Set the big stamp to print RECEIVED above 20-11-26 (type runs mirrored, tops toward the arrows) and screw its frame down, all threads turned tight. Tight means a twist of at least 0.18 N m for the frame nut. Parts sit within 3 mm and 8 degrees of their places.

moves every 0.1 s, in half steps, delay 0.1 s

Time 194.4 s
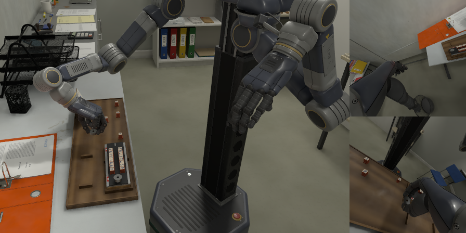C532 R433656473500600501598500521016t515531624i524561624m506564626r490542556l478542551e443610530 L545586394500600500579500561096t515512623i521394624m504394625r487393622l472396602e605598425

R498498493498482501500e497480481
hold
hold
R501498504500500500500
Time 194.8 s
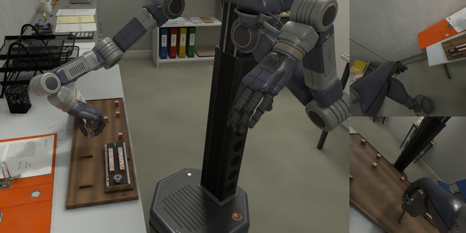C532 R432656471500600500593500538016t515531624i524560624m507564625r490543556l478542551e441604524 L545586394500600500579500561096t515512623i521394624m504394625r487393622l472396602e605598425

R501498502
hold
B499506494
B498516484
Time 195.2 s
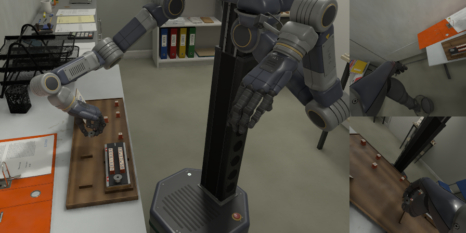C532 R432656471500600500593500538016t515531624i524560624m507564625r490543556l478542551e441604524 L545586394500600500580500561096t515512623i521394624m504394625r487393622l472396602e605598425

B498527473
B497537464
B496546455
B496552448
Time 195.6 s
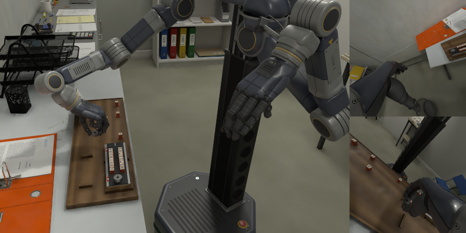C532 R436656472500600500596500529016t515531624i524560624m507564625r490543556l478542551e449604524 L541585385500600500585500553096t515512623i521394624m504394625r487393622l472396602e604598412

B496556444
B496558442
B497557443
B497555445
